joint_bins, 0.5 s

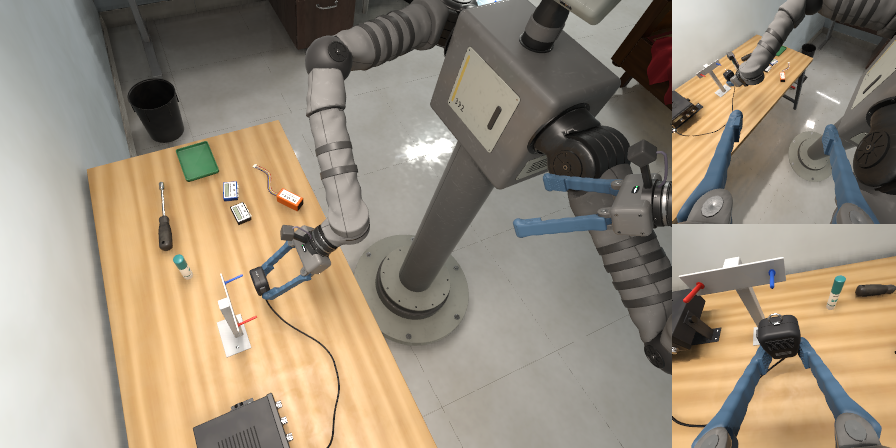R joints 96 -7 -121 79 -155 78 -93, 664 110 119, 77 -2 -64, -2 -100 1, 41. L joints 3 67 71 142 -84 125 -45, 217 292 434, 40 -64 -65, -89 -44 -11, 124. Camera 719 489 986, -26 -45 -85, -91 42 6

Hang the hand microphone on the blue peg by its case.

128 130 133 114 137 117 117 63 128 128 128 128 128 128 128 255
